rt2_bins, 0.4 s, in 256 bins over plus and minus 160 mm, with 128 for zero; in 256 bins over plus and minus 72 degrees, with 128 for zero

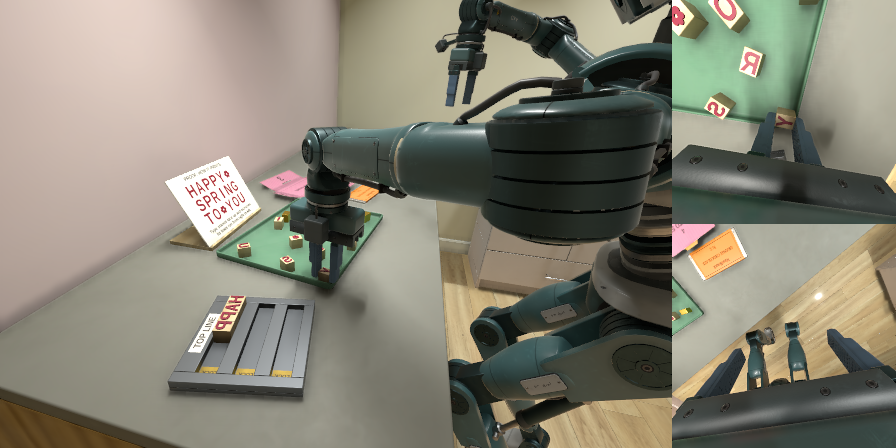R 394 -136 277, 0 0 -100, 0 -100 0, 110. L 359 441 28, 1 0 -100, -97 -24 -1, 23. Base. Camera 60 784 338, 57 -70 -43, -77 -64 3

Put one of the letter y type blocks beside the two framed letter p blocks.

0 128 128 128 128 128 128 0 128 128 134 128 128 128 228 128 128 128
